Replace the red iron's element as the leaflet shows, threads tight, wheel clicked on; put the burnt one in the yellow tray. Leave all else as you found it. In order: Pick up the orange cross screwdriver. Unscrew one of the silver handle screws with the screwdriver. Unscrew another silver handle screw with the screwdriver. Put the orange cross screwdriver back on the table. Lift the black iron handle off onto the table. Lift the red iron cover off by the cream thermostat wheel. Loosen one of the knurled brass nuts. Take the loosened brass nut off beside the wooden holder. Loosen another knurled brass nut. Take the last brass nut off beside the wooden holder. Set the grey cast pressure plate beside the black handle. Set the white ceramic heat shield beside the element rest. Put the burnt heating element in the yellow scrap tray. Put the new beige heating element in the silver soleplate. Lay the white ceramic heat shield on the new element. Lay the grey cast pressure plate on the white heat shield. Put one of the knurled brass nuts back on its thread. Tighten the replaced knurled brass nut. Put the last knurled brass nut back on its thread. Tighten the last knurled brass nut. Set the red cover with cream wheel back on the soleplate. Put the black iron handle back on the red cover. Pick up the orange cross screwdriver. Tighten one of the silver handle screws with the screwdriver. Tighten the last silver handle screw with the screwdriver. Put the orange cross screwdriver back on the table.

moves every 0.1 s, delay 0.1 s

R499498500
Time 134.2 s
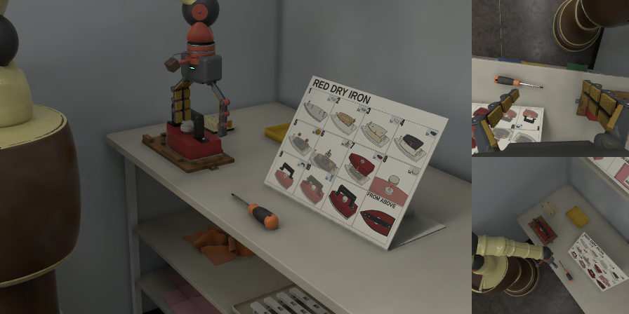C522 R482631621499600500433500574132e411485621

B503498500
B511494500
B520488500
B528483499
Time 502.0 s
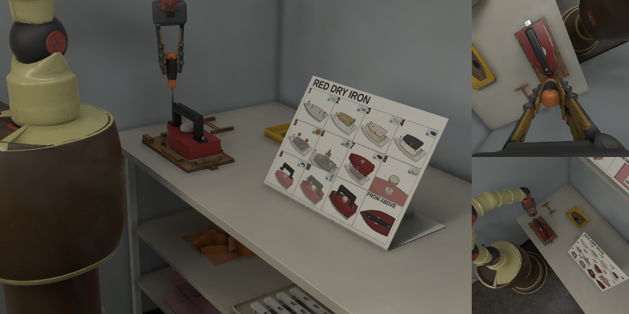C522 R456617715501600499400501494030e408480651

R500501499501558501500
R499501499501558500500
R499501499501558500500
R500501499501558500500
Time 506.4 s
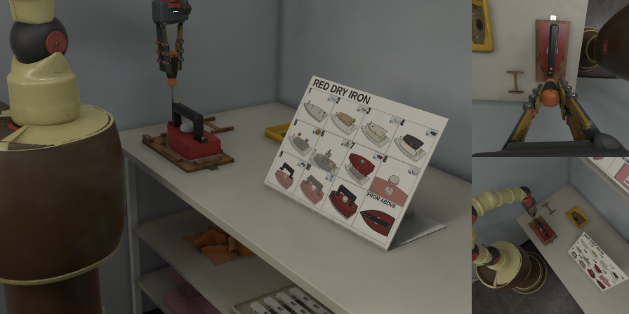C522 R457616715500600499429499430030e408480651

R501502499501466500500
R500504498501488500500
R499503498
hold
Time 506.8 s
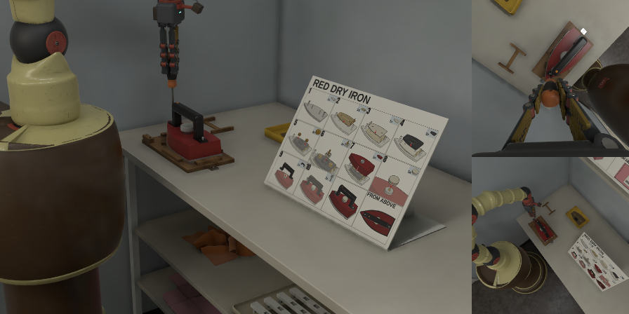C522 R457617715500600500473500404031e409480651

R500501499500500500500
hold
R500501498500504500500
R499501498501524500500
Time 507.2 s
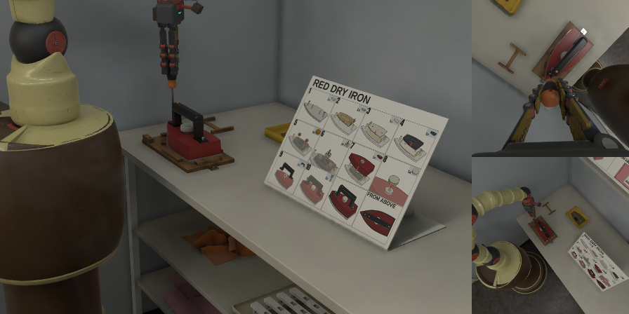C522 R457617716500600499473499404030e409480652

R499501498501546500500
R499501499501555500500
R499501499501557500500
R499501499501558500500
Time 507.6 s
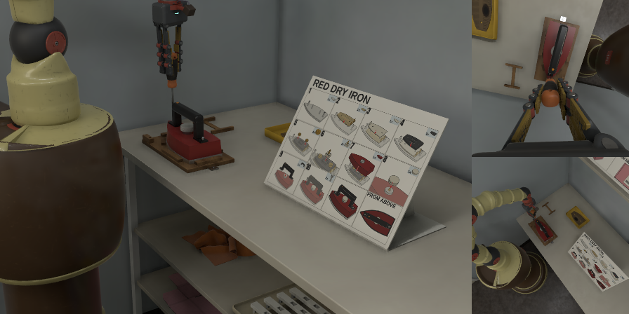C522 R457617715500600500426500433030e408480651

R499501499501558501500
R500501499501557501500
R500501499501557501500
R499501499501557500500
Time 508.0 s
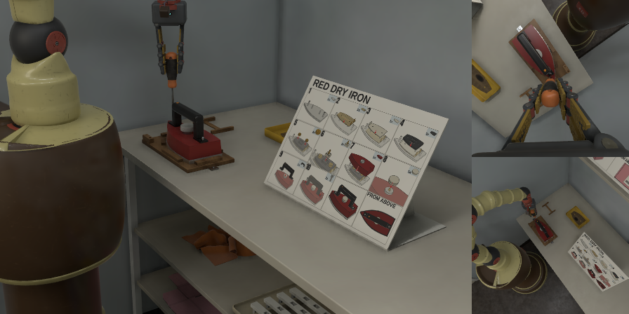C522 R457617716500600499401501513030e408480651

R499501499501557500500
R499501499501558500500
R500501499501558501500
R500501499502558501500
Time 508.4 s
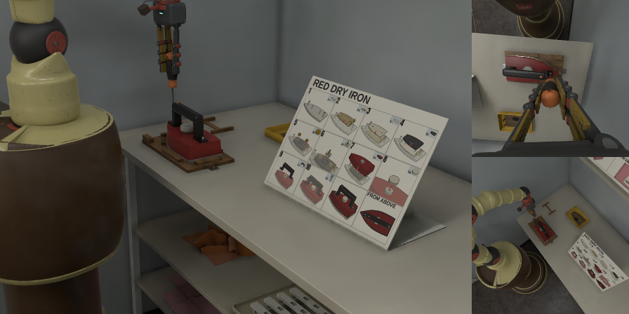C522 R456617716501600499454501589030e408480652

R500501499502559501500
R500501499501559500500
R500501499501555500500
R500501499501535500500
